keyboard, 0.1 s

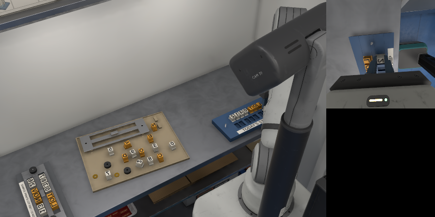R 394 1104 1170, 0 100 -1, 50 -1 -87, 20. Base. Camera 1159, -3 68 73, 100 4 0

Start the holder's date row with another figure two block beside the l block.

> f2 x20
